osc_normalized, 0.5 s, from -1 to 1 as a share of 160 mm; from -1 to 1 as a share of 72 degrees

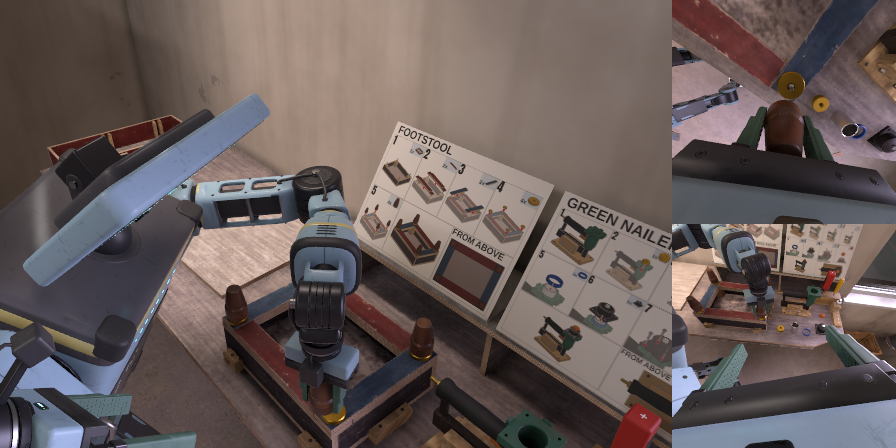R 293 -303 464, 59 59 -56, 80 -53 28, 110. L 431 -23 174, -1 -1 -100, 93 -36 0, 47. Base. Camera 513 -632 923, -8 84 -54, 100 9 -1

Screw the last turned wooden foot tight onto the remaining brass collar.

[0.000, 0.000, 0.000, 0.000, 0.000, 0.000, -1.00, 0.002, -0.041, -0.049, 0.000, 0.000, 0.000, 0.32, 0.000, 0.000, 0.000]
